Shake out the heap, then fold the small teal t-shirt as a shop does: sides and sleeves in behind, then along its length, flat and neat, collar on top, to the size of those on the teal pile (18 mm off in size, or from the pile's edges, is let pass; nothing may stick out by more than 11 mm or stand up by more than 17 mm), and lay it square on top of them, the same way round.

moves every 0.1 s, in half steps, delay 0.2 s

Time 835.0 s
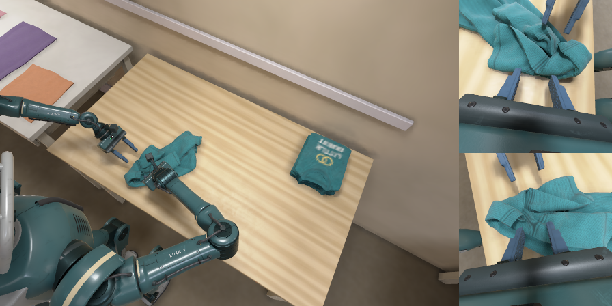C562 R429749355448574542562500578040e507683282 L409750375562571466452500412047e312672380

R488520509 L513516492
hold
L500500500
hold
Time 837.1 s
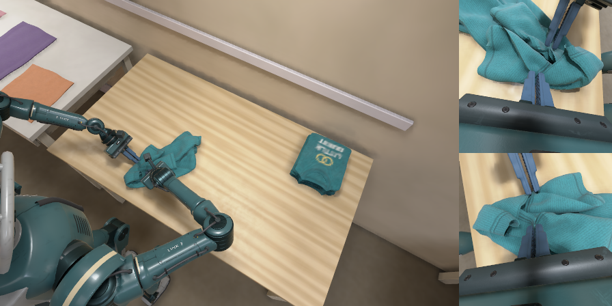C562 R425755358447574541562500579003e504686286 L414755372562571466452500412007e317675381

hold
hold
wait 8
R509482499503500503500 L496482505498496499500
R518464498505502504500 L491462507499494497500
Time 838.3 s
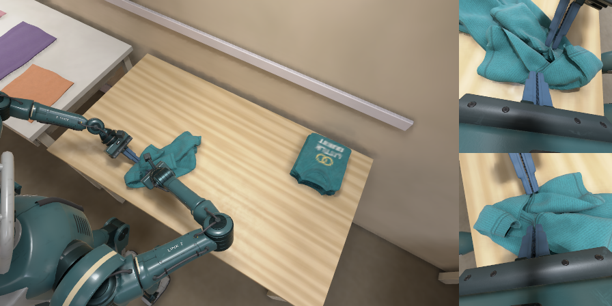C562 R425755358447574541562500579003e504686286 L414755372562571466452500412002e317675381

R520452497505502504500 L487452508499492497500
R521452495502500505500 L487454508499492497500
R523454495502498505500 L488454509497494497500
R522454497504498506500 L487454508497494497500
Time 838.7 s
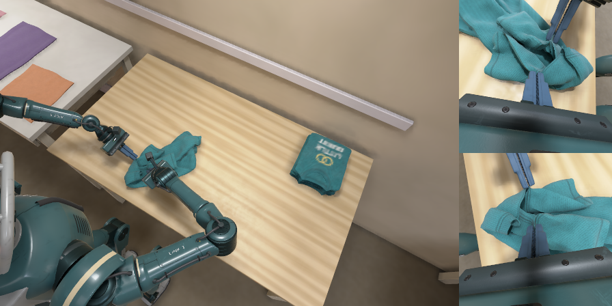C562 R429747358446572544563500578003e507683281 L411747374565570469457500410002e311670379

R522452497504500506500 L487452508498492495500
R523452495504500506500e513480470 L487454508499492496500
R523454495504500506500 L488454509499492497500
R523454495502500505500 L488454509497492497500
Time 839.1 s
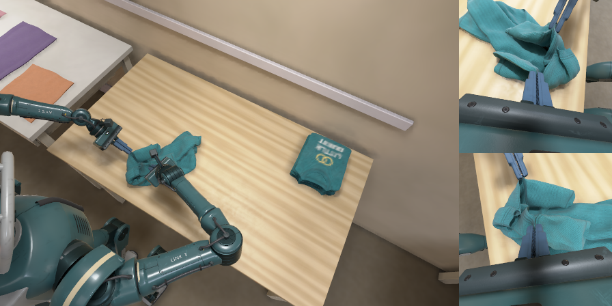C562 R434737357443568546562500578003e510679274 L409737376569567471462500408002e304667376

R520454497502500505500 L487454508498492495500e472482484
R520456497504500506500 L487456508499494496500
R513472498 L494474506501496498500
L497492501
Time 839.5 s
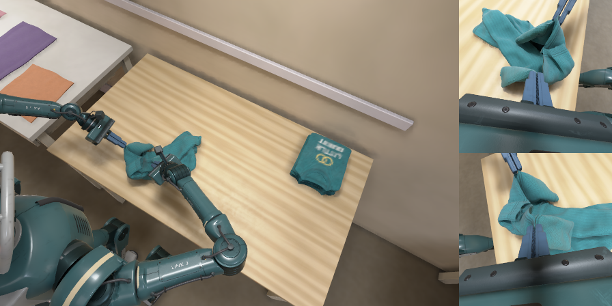C562 R439727356441565548563500578003e512676268 L406727377572565475467500406002e298663373

hold
hold
hold
R503466499 L497468501499498497500
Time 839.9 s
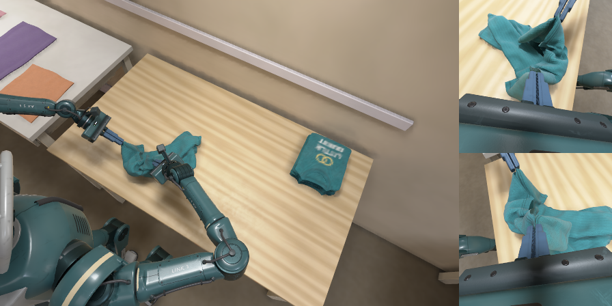C562 R440725356440564548563500578003e513676268 L405725378572564476468500405002e298662372

R504432499502502501500 L495434502497494497500
R505416498503504503500 L490418503498494495500
R503418497503504503500 L493420502498496495500
R503420497503504503500 L494422504498496495500
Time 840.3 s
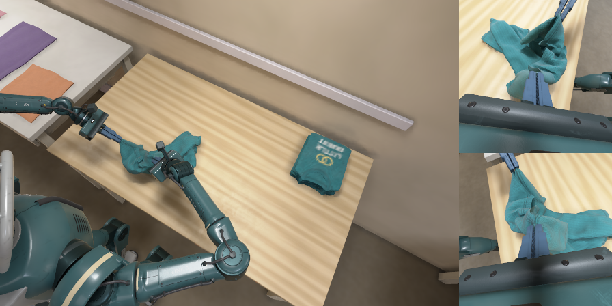C562 R441716356440563549563500577003e513672265 L404716378574563477471500404002e294660369

R504420499503504503500 L492420504499496496500
R505420498502504505500 L493418502499496496500e481480481
R505420498502504505500e500472487 L493420502499494496500
R504418499505506504500e497464490 L492420504499494496500
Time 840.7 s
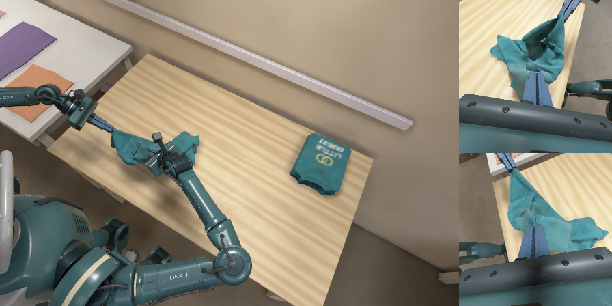C562 R442698355440561552566499575003e514667263 L403698379577560479474500404002e289657365

R504416499505506504500 L492420504498496495500
R505420498503504503500 L492420504498496495500
R507420498502504505500 L494420504499496496500
R503420497503504503500 L494420504499496496500
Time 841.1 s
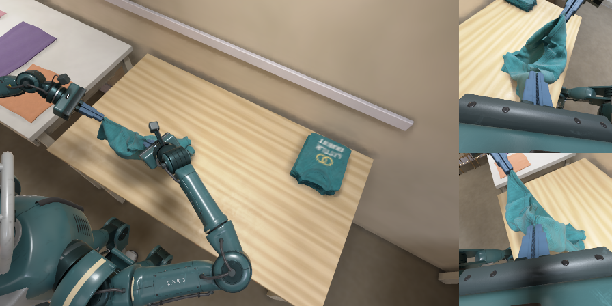C562 R443681355441558556569500573003e513660260 L401681379580557481477499403002e287654363

R503420499505506504500 L493420502499496496500
R504420499505504504500 L492420504499494496500e499478491
R505420498503504503500 L493420502498494495500e501476492
R505418498503504503500 L493420502498496495500e504476495
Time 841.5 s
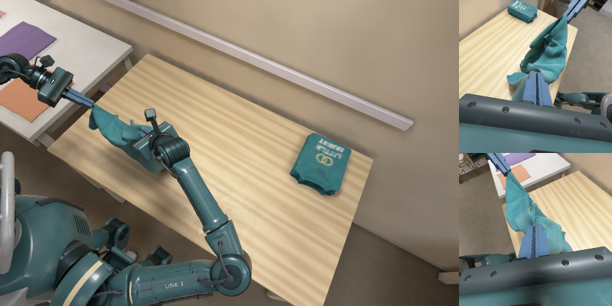C562 R444664355441555560571500570003e512655260 L399664380582554483480500402002e287651361

R503420497505506504500 L492422504499496496500
R505420498505506504500 L494420504499494496500
R505424498503504503500 L495426502499496496500
R503452499501502503500 L496454501
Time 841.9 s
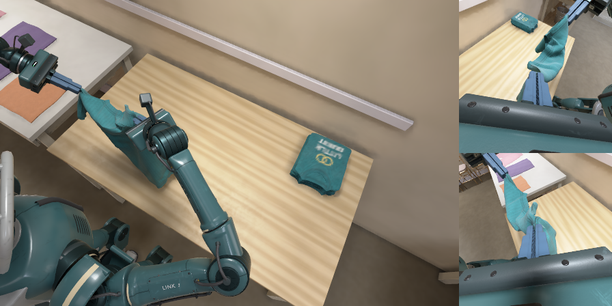C562 R445647354442552563573499568003e511649261 L398647381584552486484499401002e288646360

L497484501501498498500
hold
hold
hold
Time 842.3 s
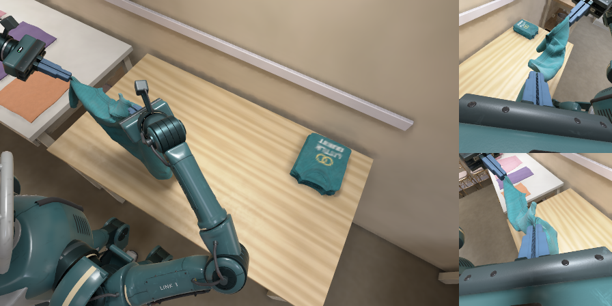C562 R445639354442550564574500567003e510647262 L397639381586550487486500401002e289644360

R503488497500494500500 L497490501500506500500
R506476494500488500500 L493478502500512500500
R506470494500486500500 L491470501500514500500
R506470494500486500500e495490509 L491470501500514500500
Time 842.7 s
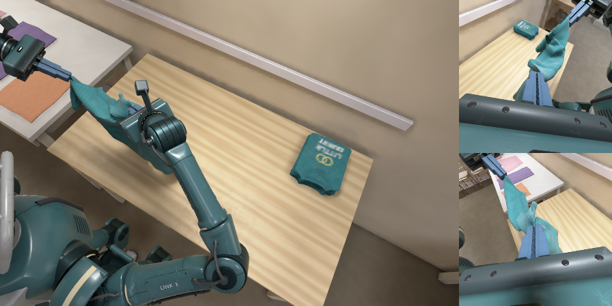C562 R446637354440550563572500569003e510647263 L397637381585550485483500401002e290644361

R507472492500486500500 L491470501500514500500
R507470492500488500500 L491472501500514500500
R507472492500488500500 L491472501500514500500e518484504
R506472494500486500500 L490474503500514500500e518482502
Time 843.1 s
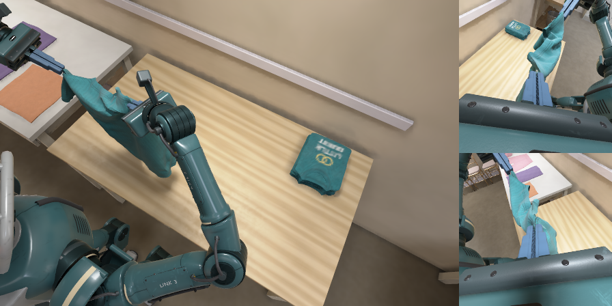C562 R448631352435550556565500576003e509645265 L394631381583550476473500404002e293641362

R506482496 L494482500
R504502501 L499504502
R509558518 L509556516
R517602531 L517602531
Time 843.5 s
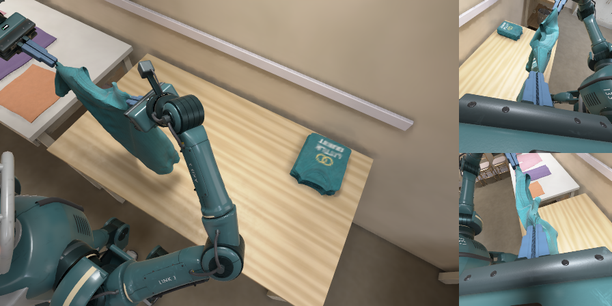C562 R449626351431551552560500580003e508644267 L393627382581550470465500406002e295639363

R516582527 L514582526
R506520506 L502520507500502500500
R490434480e489464502 L488432481e509468493
R480380465e478436509 L482380468e518446485
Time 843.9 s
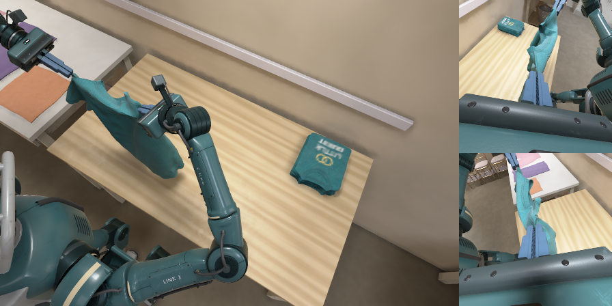C562 R452641356430550552560500580003e510652267 L396642386581550469465499406002e294645365

R484406473e480452508 L488408474
R496476494e495488502 L498476493
R512566521e515534495 L510564519
R518620534e524560487 L517620531
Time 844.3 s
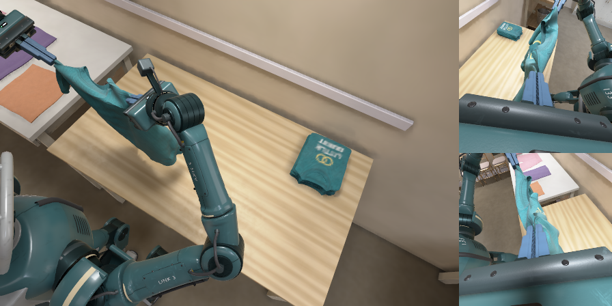C562 R449624351431551552560499580003e507643268 L393624381581550470465500406002e297637363

R515594524 L513596524
R504528506 L504528508
R493462485 L492462487
R486430474 L485432476
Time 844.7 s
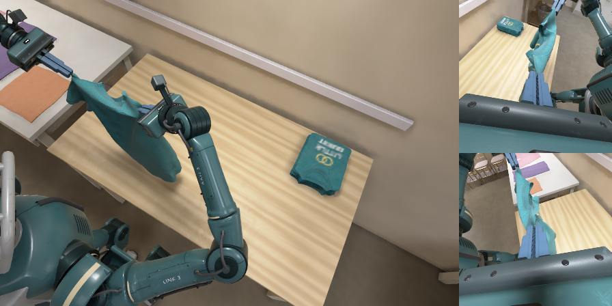C562 R452641356431550552560500580003e510651266 L396641386581550469465500406002e294644364

R487446476 L486448478
R492480487 L493480485
hold
R499500497
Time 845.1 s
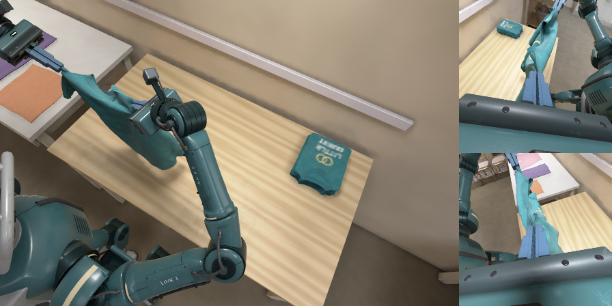C562 R449631352431551552560500580003e509647266 L393632382581550470465500406002e294641363

hold
R500500500 L498500499
hold
L500500500
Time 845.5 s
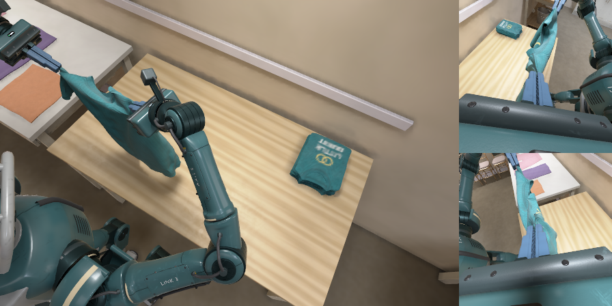C562 R449631351431550552560500580003e509647266 L393631382581550469465500406002e294642363

hold
R500502500500510500500 L500502500501496503500
R501506503497524497500 L500506500502492505500
R501508503496532494500 L501506498502488507500
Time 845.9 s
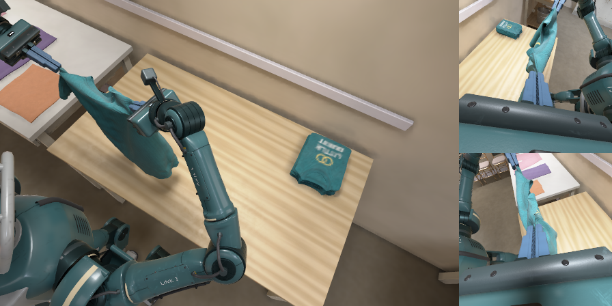C562 R449631351431550552560500580003e509647265 L393631382581550470465500406002e294641363

R501508503496534494500 L500506500502488507500
R503508503496536494500 L500508500504488508500
R503508503493536495500 L500510500504488508500
R502508501493536495500e488466481 L500508500502488507500
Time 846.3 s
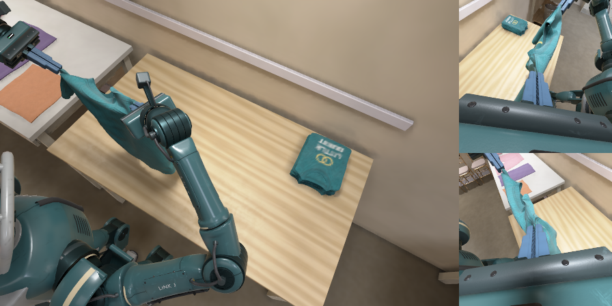C562 R449633352446554565577500564003e508643260 L393633382581555477473500404002e293641361

R502508501493536495500 L499510502502488507500
R504508499493536495500 L499508502502488507500
R504510499492536497500 L500508500501488509500
R503508499492536497500 L500510500501488509500
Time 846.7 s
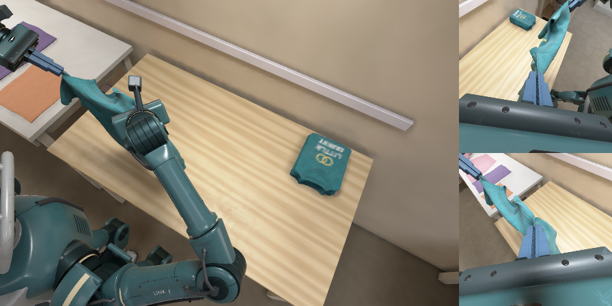C562 R450635352466559573591500542003e506636257 L393635382579559485481500402002e292640360

R503508499492536497500 L500510500502488507500e497488490
R503508499494536498500 L498510499502488507500
R501508496494536500500 L498508499501488509500
R501508496492536499500 L500508500501490509500
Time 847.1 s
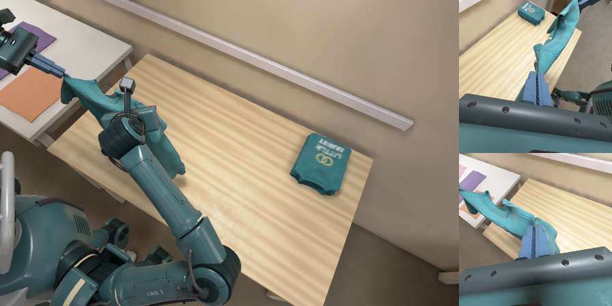C562 R450637352487564576599500517003e502629257 L393637382577564492490500401002e291638358

R501508496492536499500 L500508500499490508500
R501508496493536502500 L499510502500488506500
R502508494493534502500e468464508 L500508500500488506500
R501506496496524501500 L500506500501492504500
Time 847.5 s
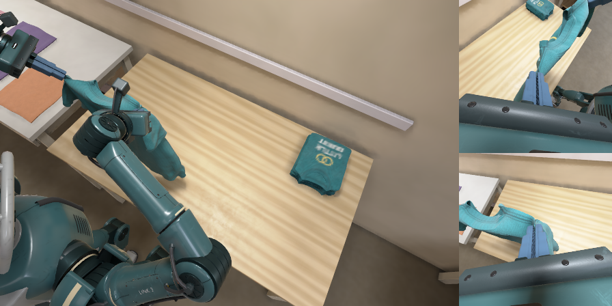C562 R451639351507568573600500491003e496622260 L393639382573569498498500400002e291636357

R501502498498512499500
hold
hold
hold
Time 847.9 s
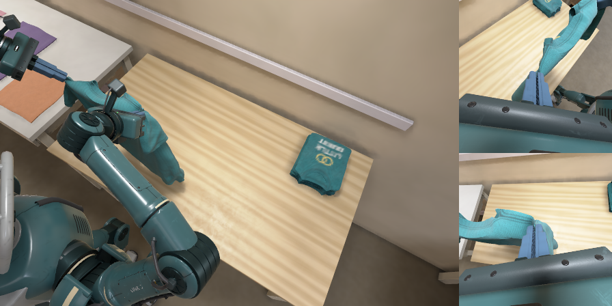C562 R451640351517570569597500476003e492618261 L393640382571570502503500400002e291635357

hold
hold
hold
hold
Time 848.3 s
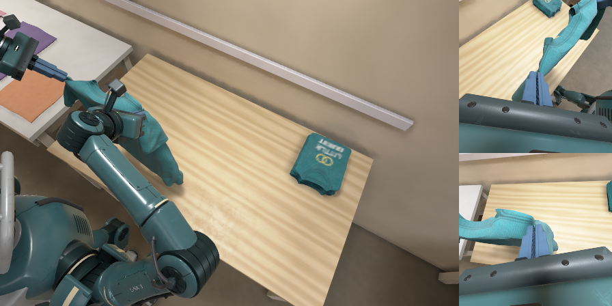C562 R451640351517570569597500477003e493618261 L393640382571570502503500400002e291635357

hold
hold
hold
hold
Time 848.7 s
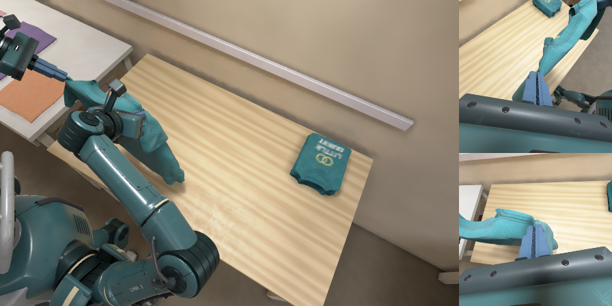C562 R451640351517570569597500477003e493618261 L393640382571570502503500400002e291635357

hold
hold
hold
hold
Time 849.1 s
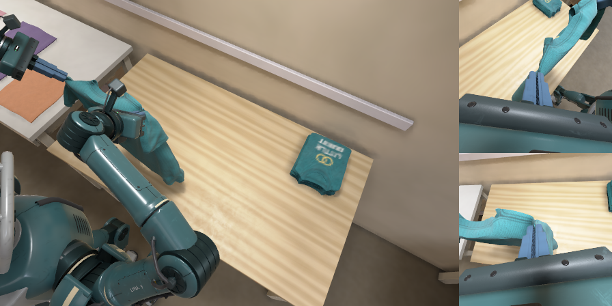C562 R451640351517570569597500477003e493618261 L393640382571570502503500400002e291635357

hold
hold
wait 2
R486498478495496502500 L486500480500500506500
R470498458490490503500 L472498458499500510500e489510496
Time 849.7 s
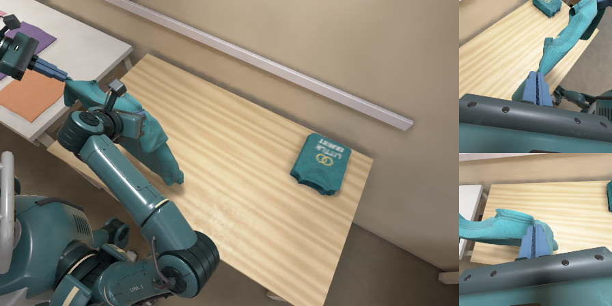C562 R451640351517570569597500477003e493618261 L393640382571570502503500400002e291635357

R465498449489490502500 L465498449500500511500e485518499
R464500451489490500500 L464500451500500511500e485518499
R466500452491490501500 L465500454499500510500e488514498
R467500450490490503500 L468500453499500510500e490514499
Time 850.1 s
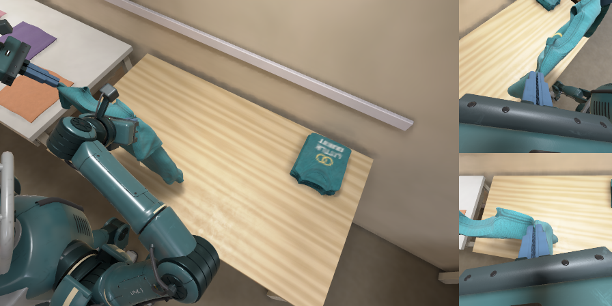C562 R446640344512574566598500482003e493618258 L388640375567574502503500400002e289637357

R469500451489492502500 L467500450499500510500e492512499
R468500453489492500500 L466500452500500511500
R466500452491490501500 L466500452500500511500
R467502454491490501500 L469500455499500508500e494508498
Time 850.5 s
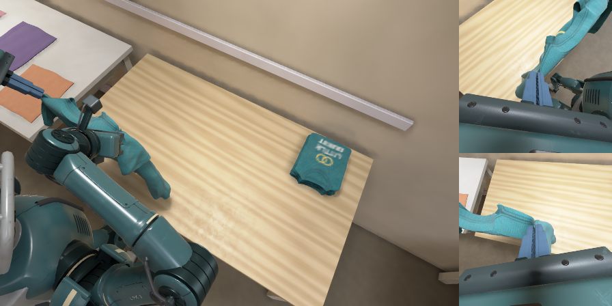C562 R438640332506579561599500489003e492616255 L380640363561579502503500400002e286641356

R479506469 L479506469498500506500
R492514487 L490516486
R498518495 L498518495
R501518498 L501518498
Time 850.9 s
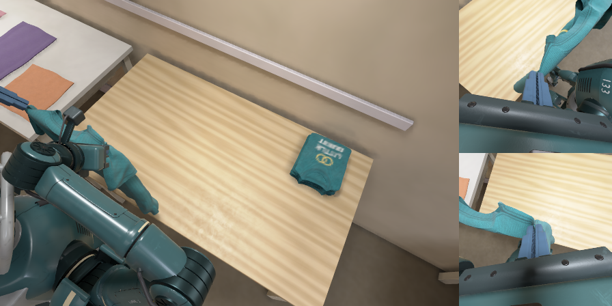C562 R433641324503582557600500494003e491616253 L375641355557582502503500400002e285643355

R505522510 L505522510
R512528526 L511528523500498500500
R516532533 L517532531500496500500
R518532532 L518530532
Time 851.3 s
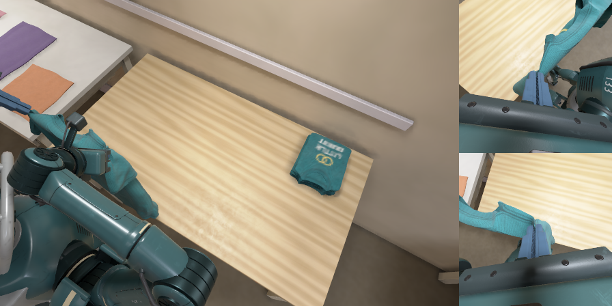C562 R433645325503582557600500494003e493618255 L375645356557582502503500400002e284645356

R517530529 L517530531500496500500
R518532532e507510511 L517532531500496500500
R523542544e509512516 L523544542501494498500
R529554555503502499500 L528556552501492496500
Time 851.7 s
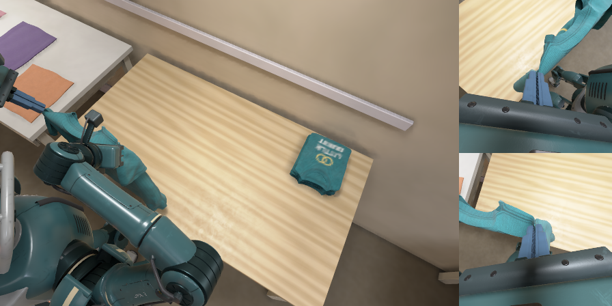C562 R437652332503582557600500495003e495620258 L379652363557582503506499400002e285647357

R532562558504504499500 L531562557501490496500
R532562558504504499500 L532560560501490496500
R532562558504504499500 L532560558501490496500
R534562561504504499500 L532560560501490496500e511506512
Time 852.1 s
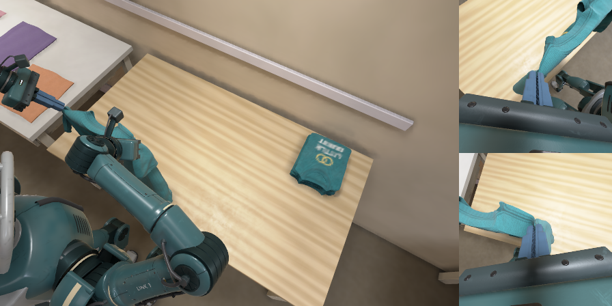C562 R443664343504581558600500493003e498625264 L385664374558581506511500401002e286651360

R532560560504504499500 L530560559501492496500e512504513
R532560558504504499500 L531560557501492496500
R532560558504504499500 L532562558501490496500
R532562558504504499500e503526535 L532560558501490496500
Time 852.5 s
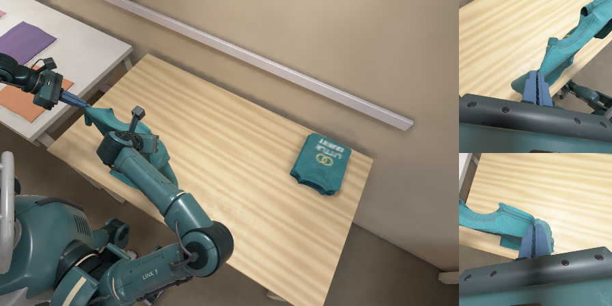C562 R449677356506580560600500490003e500631271 L392677387559580510517500402002e289652364

R532560558504504499500e498524535 L531560557501490496500
R532560558504504499500 L530560559501490496500
R532560558504504499500 L532560560501490496500
R532560558504504499500 L532560558501490496500
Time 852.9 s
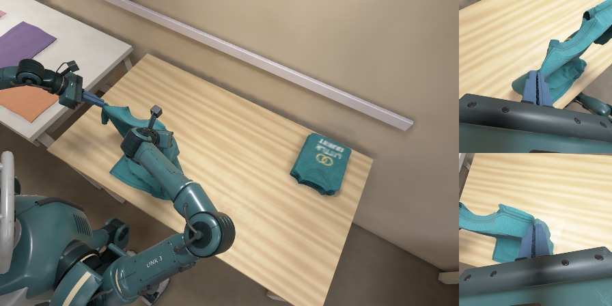C562 R456690368507578562599500488003e500637279 L398690399560578515524500403002e295654369

R531560556504504499500 L529560555502492494500e532510522
R528558552505504498500 L528558552502492494500e533508520
R527558550505504498500 L527558550502492494500
R527556550507504498500 L527556550502492494500
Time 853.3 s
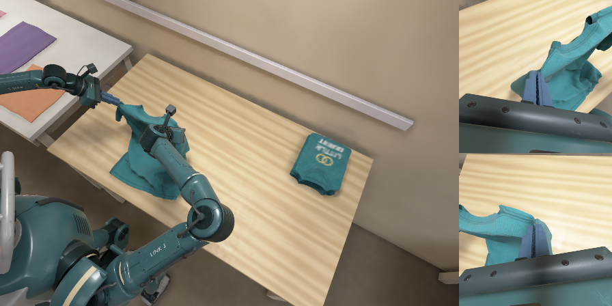C562 R463704380509576564599501485003e500645287 L405704411561577519530500405002e303656374

R528556548506504500500 L527556550502492494500
R528556548506504500500e488534534 L527556550502492494500
R527556550507504498500 L527556550502494494500
R527556550507504498500 L526556552502494494500
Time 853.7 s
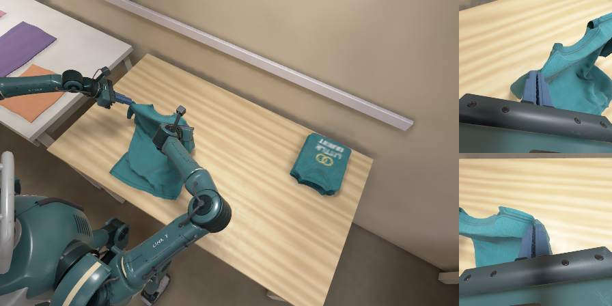C562 R468716391511574566599500483003e498653294 L411716422563574523535500406002e311661378

R527558550507504498500 L527558550504492495500
R527556550 L527558550504492495500
R527556550504504499500 L527558550502492494500
R527556550506504500500 L526558552502492494500
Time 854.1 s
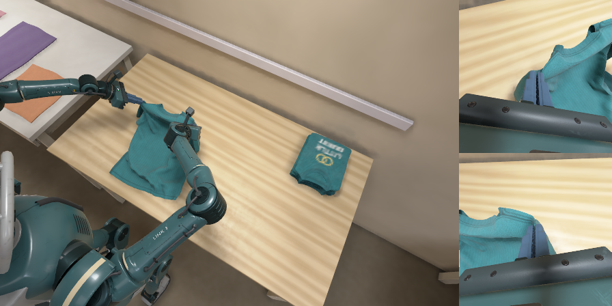C562 R474729401514571569598500481003e495663301 L416729433565571527539500408002e320668382

R527556550507504498500 L526556552504492495500
R528554548507504498500 L526554547504492495500
R521544537e468532525 L519544536
R514532526e473526522 L513534528501498498500
